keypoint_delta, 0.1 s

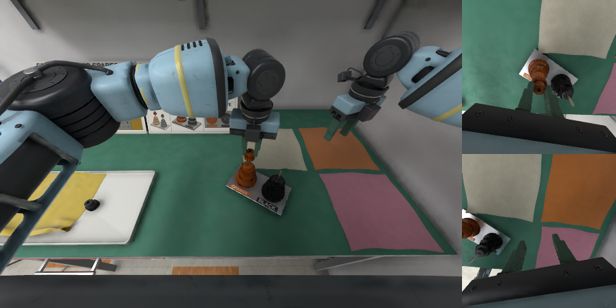R 319 307 352, 0 100 0, 94 0 34, 53. L 55 326 298, 0 100 0, 98 0 -18, 21. Base. Head 0 49. Camera 1310, 0 75 66, 100 0 0

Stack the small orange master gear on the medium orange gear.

L500506500480500504520500496 B500500500 E500500
